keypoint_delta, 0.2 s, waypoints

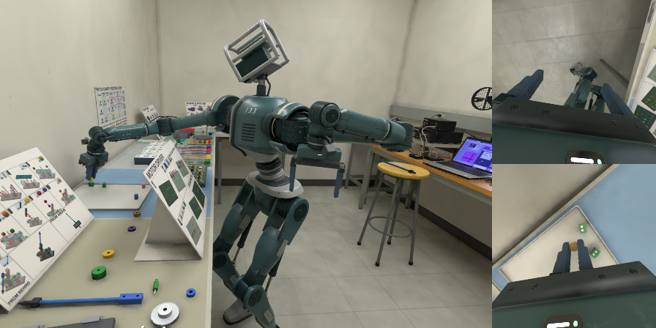R -677 434 1135, -33 94 11, 32 0 95, 14. L 201 276 693, -1 100 1, -97 -1 23, 110. Base. Camera 500, 1 29 96, 100 -5 0

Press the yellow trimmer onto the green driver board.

R536491523507500529516500509 L500500500 B500500500
